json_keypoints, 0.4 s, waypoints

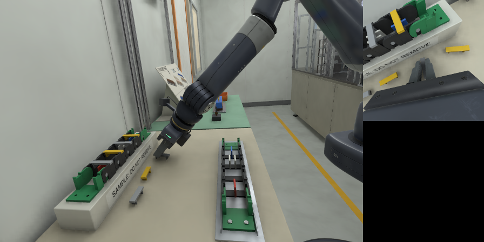R 669 -156 903, 57 -32 -76, -48 -88 1, 12. Base. Camera 641 442 1179, -8 -95 -30, -99 12 -11
{"arm": {"points": [600.6, -117.7, 993.5, 676.8, -142.1, 902.6, 661.2, -170.6, 903.0]}, "base": [0.0, 0.0, 0.000]}

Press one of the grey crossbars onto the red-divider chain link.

{"arm": {"points": [598.6, -113.8, 1014.6, 671.9, -143.8, 923.8, 662.3, -161.3, 924.1]}, "base": [0.7, -0.7, 0.000]}
